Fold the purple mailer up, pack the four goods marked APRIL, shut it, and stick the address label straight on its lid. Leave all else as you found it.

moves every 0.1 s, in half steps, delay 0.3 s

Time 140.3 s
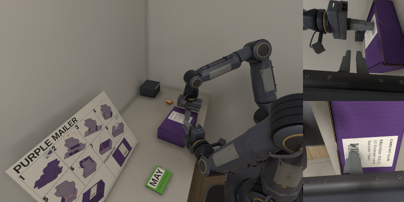C533 R543643420500600500411500546000e615558438 L535627394478505597501600495012e567554308

R541434548500500500540 L487462469500500500540
R558432567500500500540 L491474478
R563436574500500500527 L495486488
R557444565
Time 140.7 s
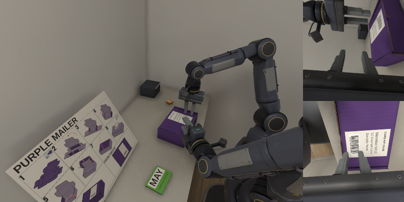C533 R546632422500600500411500546029e621557438 L532619387478505597501600495044e577554296

R543458548
R527474531
R514486516
hold
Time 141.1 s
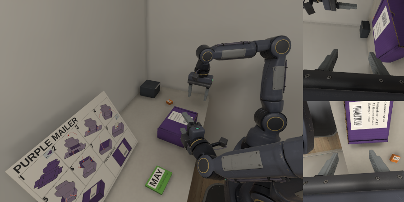C533 R558618437500600500411500546070e636554438 L530616384478505597501600495070e582554293

hold
hold
hold
hold
hold
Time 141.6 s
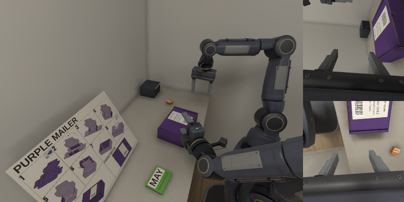C533 R562614442500600500411500546070e640554438 L530616385478505597501600495070e581554293

R502500496
hold
hold
hold
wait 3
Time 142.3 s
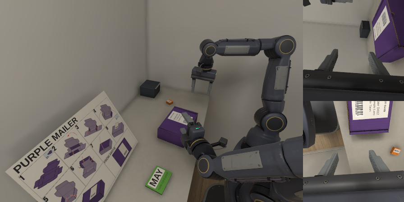C533 R562615441500600500411500546070e640554438 L530616385478505597501600495070e581554293

hold
hold
hold
hold
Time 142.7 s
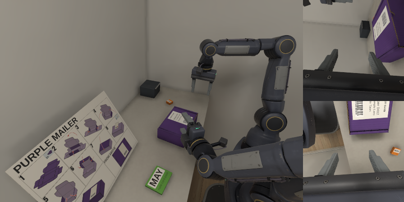C533 R562615441500600500411500546070e640554438 L530616385478505597501600495070e581554293

hold
hold
hold
hold
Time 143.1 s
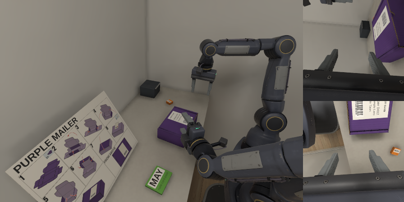C533 R562615441500600500411500546070e640554438 L530616385478505597501600495070e581554293

done
